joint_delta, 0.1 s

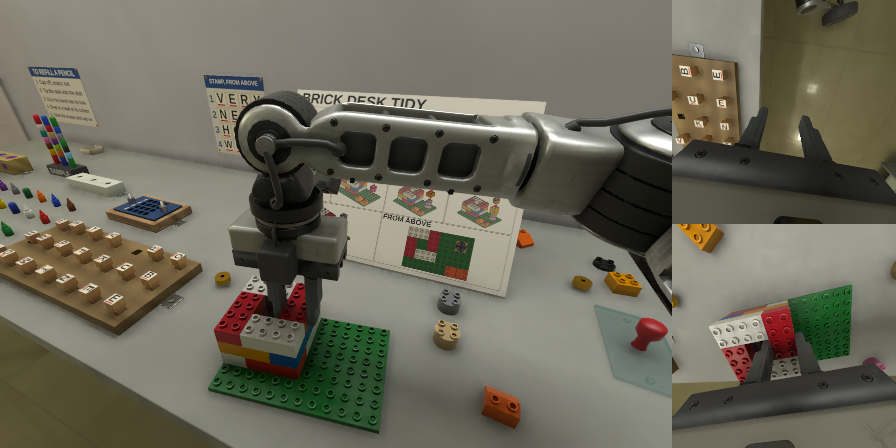R joints 101 6 -87 89 -79 94 97, 395 47 64, 0 0 -100, -23 -97 0, 30. L joints 128 81 -103 112 -75 110 -86, 340 380 122, 0 0 -100, -87 50 0, 44. Torso joints 217. Base. Head 0 30. Camera 130 0 335, 87 0 -50, 0 -100 0

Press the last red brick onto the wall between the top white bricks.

R500499499499500501500526 B500500500 E499500
